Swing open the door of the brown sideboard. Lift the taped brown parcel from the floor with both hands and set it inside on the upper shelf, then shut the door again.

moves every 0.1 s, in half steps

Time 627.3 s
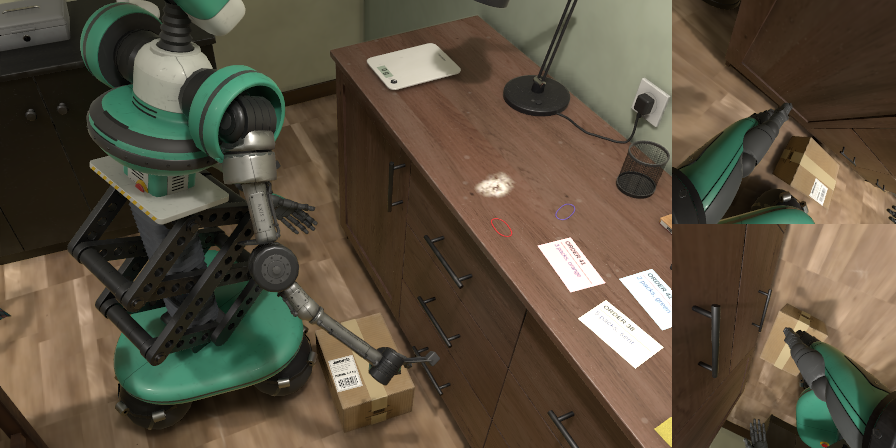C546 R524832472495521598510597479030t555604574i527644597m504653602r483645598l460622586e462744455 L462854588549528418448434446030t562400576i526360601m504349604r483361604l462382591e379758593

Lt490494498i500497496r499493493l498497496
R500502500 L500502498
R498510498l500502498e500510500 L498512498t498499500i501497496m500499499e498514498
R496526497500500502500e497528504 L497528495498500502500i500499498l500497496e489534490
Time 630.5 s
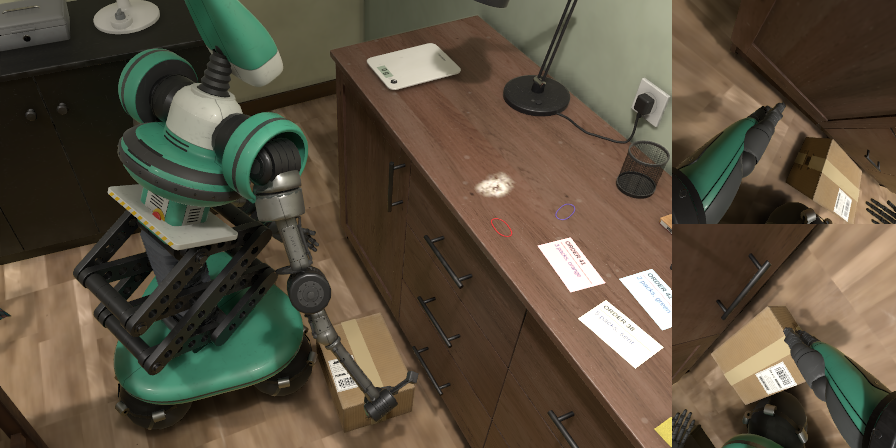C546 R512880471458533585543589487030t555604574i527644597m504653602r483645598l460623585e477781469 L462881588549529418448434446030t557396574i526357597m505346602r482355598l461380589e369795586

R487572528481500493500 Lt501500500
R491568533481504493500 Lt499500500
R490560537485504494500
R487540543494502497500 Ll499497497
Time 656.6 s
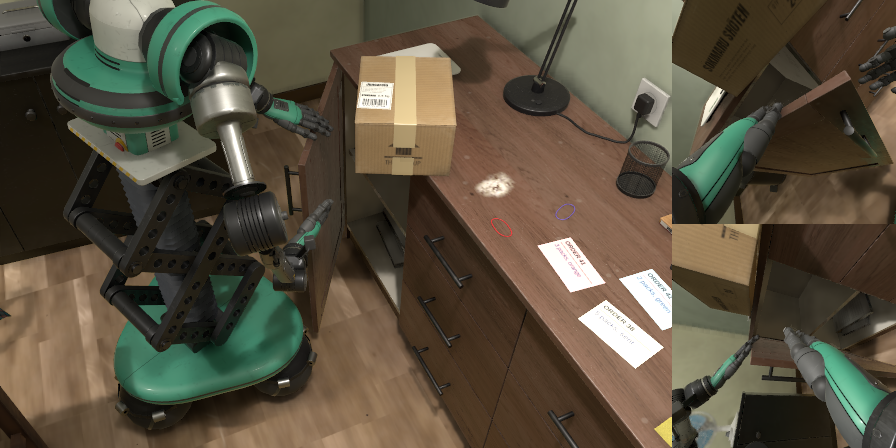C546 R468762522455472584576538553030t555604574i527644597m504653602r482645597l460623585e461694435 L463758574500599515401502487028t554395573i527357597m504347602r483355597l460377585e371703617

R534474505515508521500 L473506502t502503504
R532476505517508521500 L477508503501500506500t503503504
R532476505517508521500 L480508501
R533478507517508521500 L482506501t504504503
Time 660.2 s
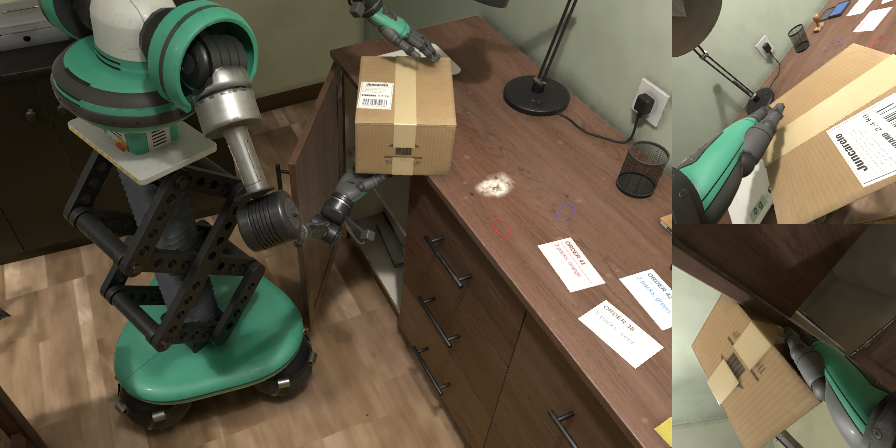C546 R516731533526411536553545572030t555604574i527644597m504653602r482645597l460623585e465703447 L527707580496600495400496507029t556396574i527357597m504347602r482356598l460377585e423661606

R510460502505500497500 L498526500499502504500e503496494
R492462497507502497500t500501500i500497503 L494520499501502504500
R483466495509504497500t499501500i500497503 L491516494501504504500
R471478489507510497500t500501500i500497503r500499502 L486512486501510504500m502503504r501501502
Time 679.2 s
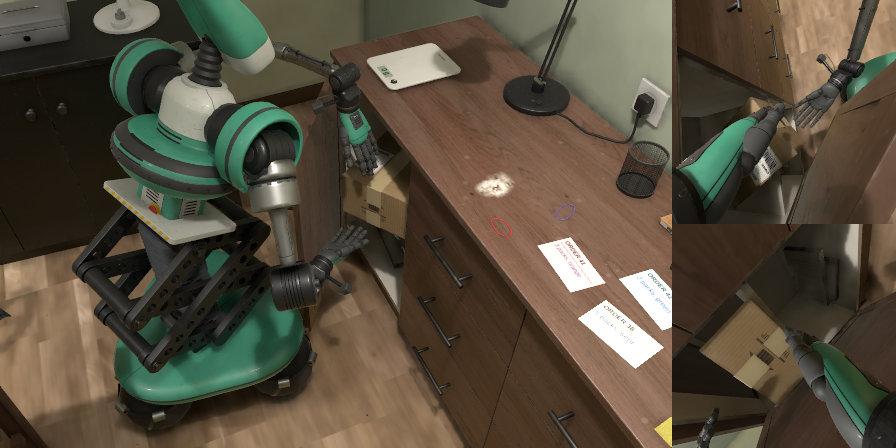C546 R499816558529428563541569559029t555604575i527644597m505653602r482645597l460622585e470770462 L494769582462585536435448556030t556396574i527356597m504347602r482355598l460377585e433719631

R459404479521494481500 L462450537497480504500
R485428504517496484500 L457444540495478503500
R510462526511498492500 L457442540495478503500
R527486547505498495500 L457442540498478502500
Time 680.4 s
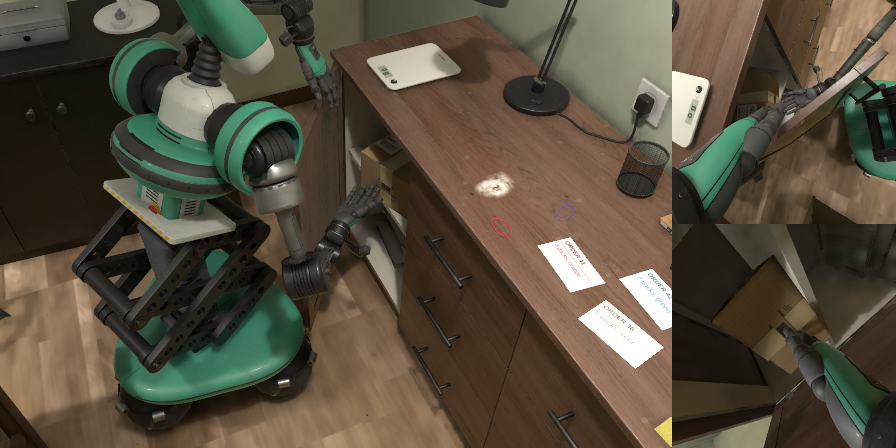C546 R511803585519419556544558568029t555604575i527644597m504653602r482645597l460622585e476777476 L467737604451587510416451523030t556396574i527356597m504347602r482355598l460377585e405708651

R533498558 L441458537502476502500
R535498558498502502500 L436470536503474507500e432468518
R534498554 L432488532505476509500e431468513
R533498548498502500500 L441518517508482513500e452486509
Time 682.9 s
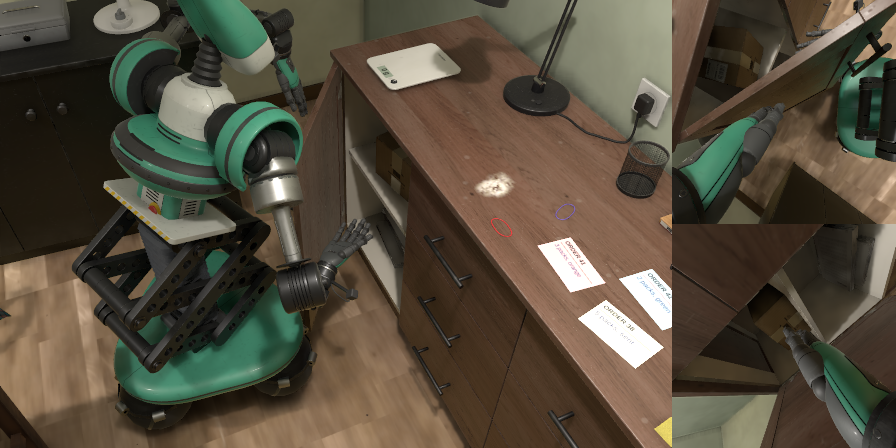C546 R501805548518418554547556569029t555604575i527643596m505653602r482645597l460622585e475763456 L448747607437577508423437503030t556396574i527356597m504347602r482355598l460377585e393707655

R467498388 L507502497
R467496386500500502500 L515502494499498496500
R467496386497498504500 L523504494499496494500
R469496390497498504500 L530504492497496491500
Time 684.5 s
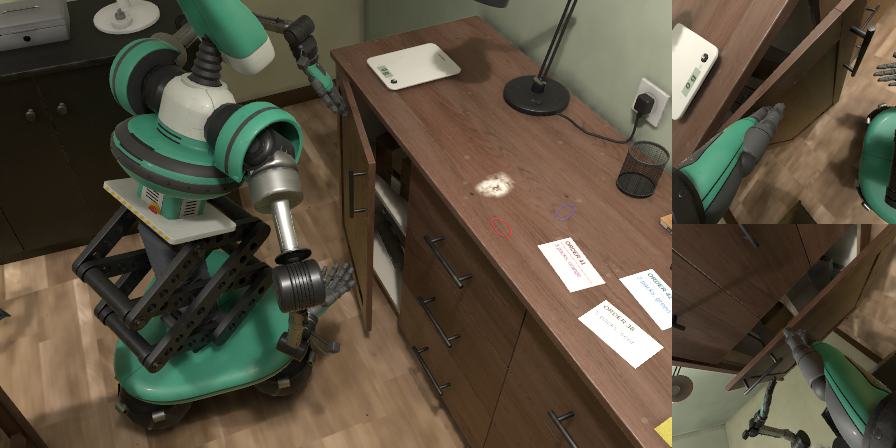C546 R489804507520420557544559568029t555604575i527643596m505653602r482645597l460622585e475748445 L475752602457590497410457494030t556396574i527357597m504347602r482355598l460377585e404710652

L534506505500494490500
L530504505499496492500
L528504504499496492500
L524504504501496494500
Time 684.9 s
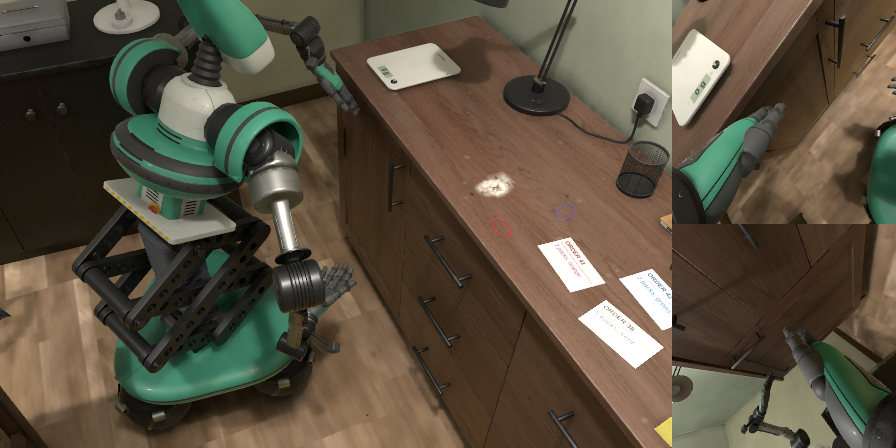C546 R489804507520420557544559568029t555604575i527643596m505653602r482645597l460622585e475748445 L482754603463593495408463490030t556396574i527357597m504346602r482355598l460377585e407711651

L521502505501496494500
L519502505501496494500
L515502504499496496500
L504500499r500503503
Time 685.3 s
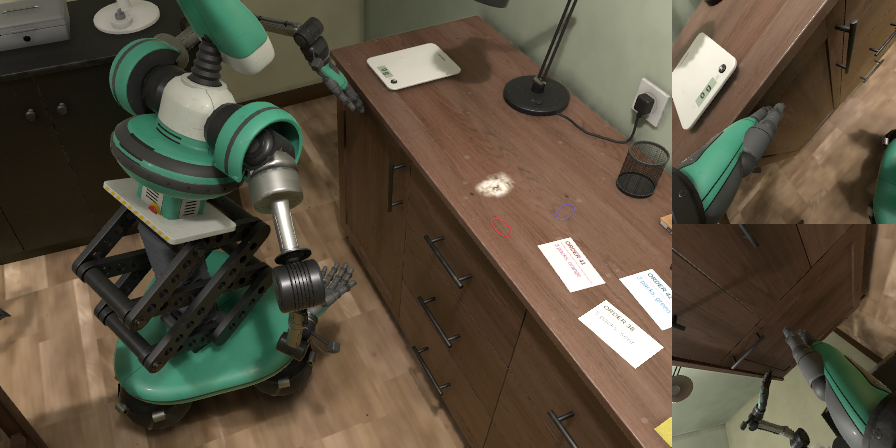C546 R489804507520420557544559568029t555604575i527643596m505653602r482645597l460622585e475748445 L486754604466594495407466488029t556396574i527357597m505348604r483356599l460377585e408711650

L487498494r499499498
L462496484499502504500
L437494476498504510500r500498497
L422494470498504512500e472492512
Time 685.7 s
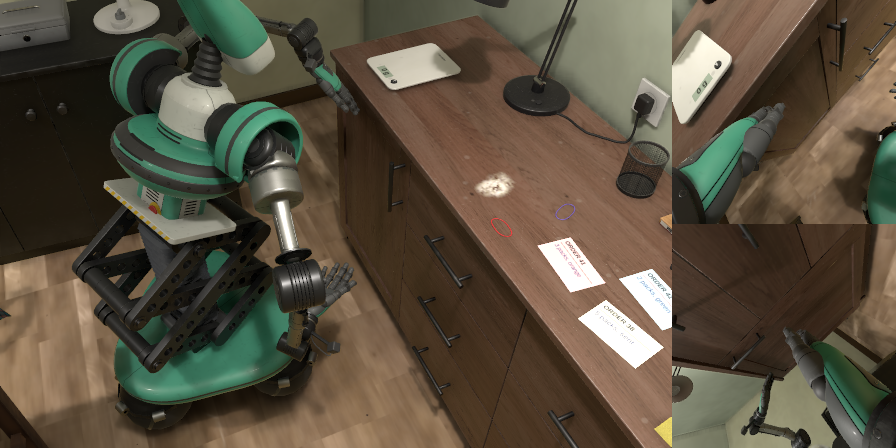C546 R490804507520420557544559568029t555604575i527643596m505653602r482645597l460622585e475748445 L479754601464593494407464489030t556396574i527357597m504346602r482355598l460377585e405711652

L414496466499504508500e461488514
L422496470499502506500e466494513
L439496474499502504500e474498508
L464500484
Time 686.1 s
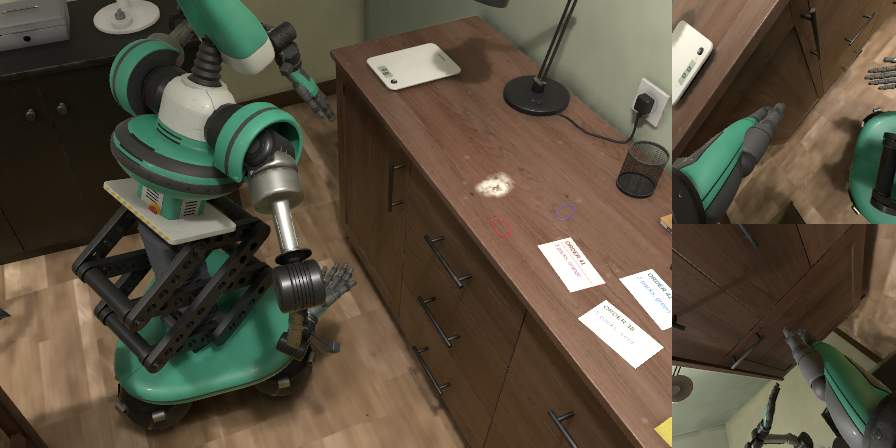C546 R489804507520420557544559568029t555604575i527643596m505653602r482645597l460622585e475748445 L465753596461592494409460490030t556396574i527357597m504346602r482355597l460377585e398710654

L485498494
hold
hold
hold
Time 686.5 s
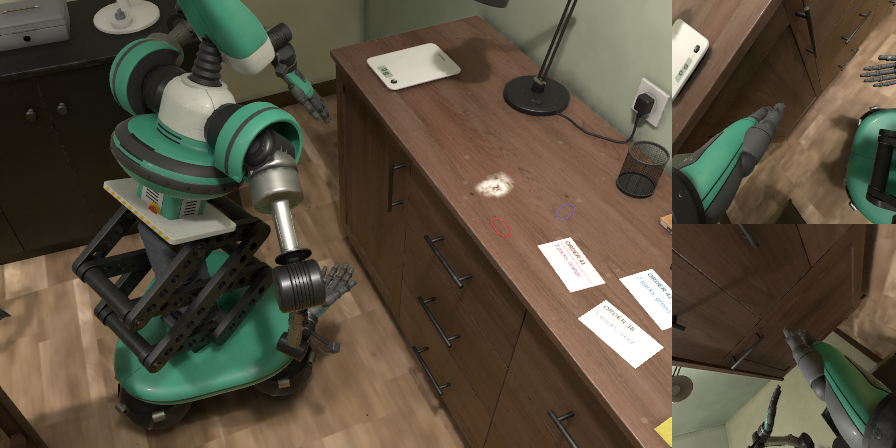C546 R489804507520420557544559568029t555604575i527643596m505653602r482645597l460622585e475748445 L462753595460591494409459491030t556396574i527357597m504346602r482355597l460377585e398710654

hold
hold
hold
hold
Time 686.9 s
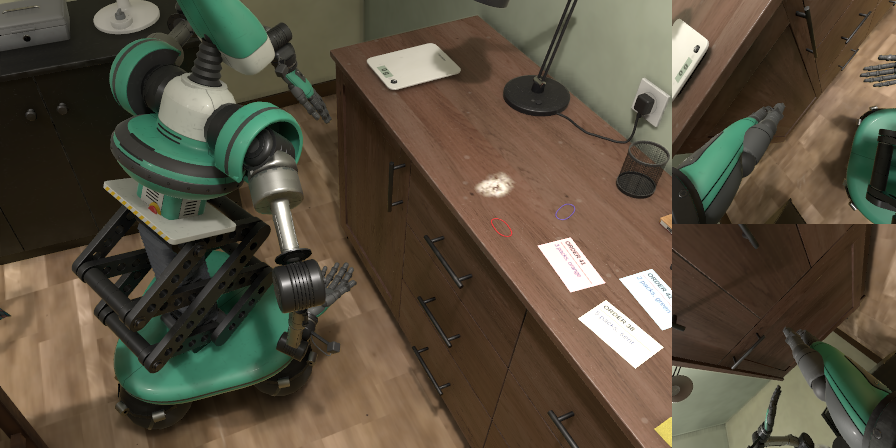C546 R489804507520420557544559568029t555604575i527643596m505653602r482645597l460622585e475748445 L462753595460591494409459491030t556396574i527357597m504346602r482355597l460377585e398710654

hold
hold
hold
hold
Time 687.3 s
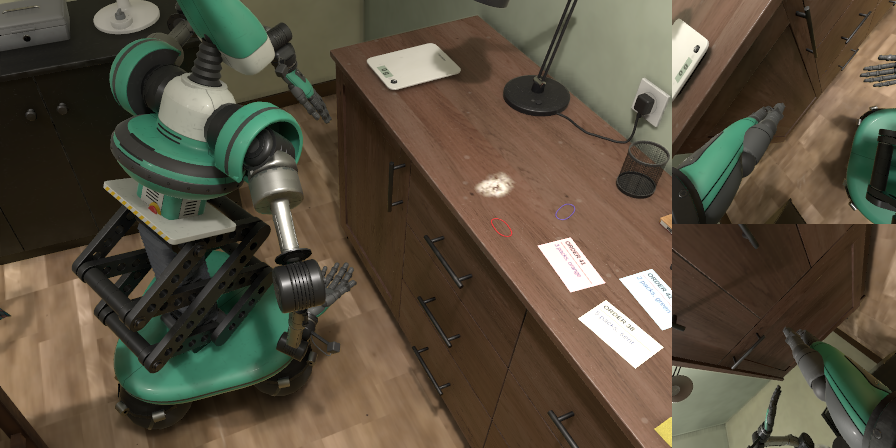C546 R489804507520420557544559568029t555604575i527643596m505653602r482645597l460622585e475748445 L462753595460591494409459491030t556396574i527357597m504346602r482355597l460377585e398710654

done
